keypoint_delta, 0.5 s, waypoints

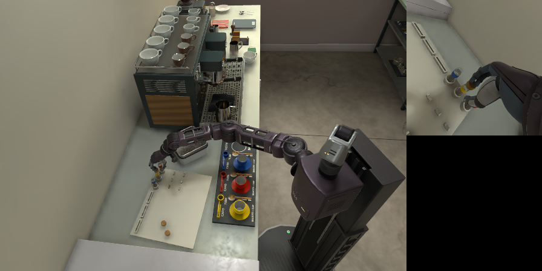R -311 1130 816, -4 100 0, -99 -4 -13, 30, tips 13 17 104, 20 61 104, 5 60 104, -9 33 55, -18 33 50. Base. Camera 1208, -6 74 67, 100 8 0

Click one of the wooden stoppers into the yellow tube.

R497502501512498503503502502t500500500i500501501m501504503r500500500l500500500
